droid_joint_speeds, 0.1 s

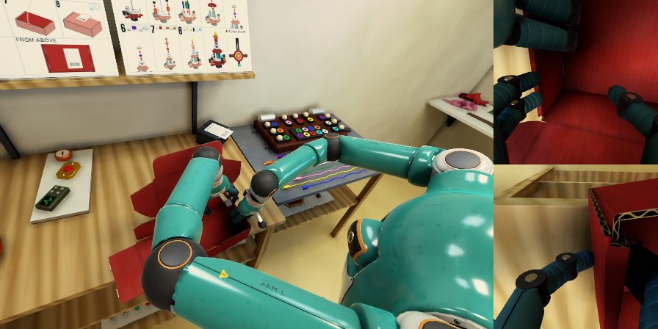R joints 82 27 -71 95 57 -92 14, 467 -2 24, 20 -8 -98, 35 93 0, 7, tips 0 10 140, 12 33 146, -12 35 146. L joints 93 43 -76 81 96 -70 -52, 538 48 82, -4 -26 -96, 29 92 -26, 67, tips 0 42 146, 12 -43 146, -12 -42 146. Torso joints 445. Base. Camera 237 421 701, 39 -64 -66, -76 -63 15

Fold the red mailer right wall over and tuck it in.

[0.00, 0.00, 0.00, 0.00, 0.00, 0.00, 0.00, 1.00, 0.000, 0.000, 0.000, 0.000, 0.000, 0.000, 0.000, 0.000, 0.000, -0.06, -0.02, -0.01, -0.05, -0.03, 0.04, -0.06, 0.48, 0.000, 0.000, 0.000, 0.000, 0.000, 0.000, 0.000, 0.000, 0.000, -0.001, 0.000, 0.000, 0.00]
